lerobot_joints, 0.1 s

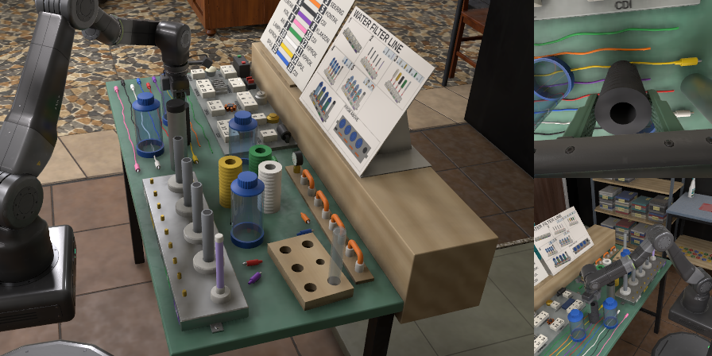R joints -53 48 63 0 69 49, 478 445 103, 1 0 -100, 8 -100 0, 58. Torso joints 395. Base. Camera 330 -1165 957, 21 80 -56, 97 -23 2
{"j1.pos": -53.0, "j2.pos": 47.7, "j3.pos": 63.1, "j4.pos": -0.3, "j5.pos": 68.8, "j6.pos": 48.8, "grip.pos": 52, "t1.pos": 395.3, "forward.pos": 0.0, "left.pos": 0.0, "turn_left.pos": 0.0}

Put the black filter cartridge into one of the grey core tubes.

{"j1.pos": -53.0, "j2.pos": 47.4, "j3.pos": 62.9, "j4.pos": -0.3, "j5.pos": 69.1, "j6.pos": 48.8, "grip.pos": 49, "t1.pos": 395.3, "forward.pos": -0.2, "left.pos": -0.2, "turn_left.pos": 0.0}
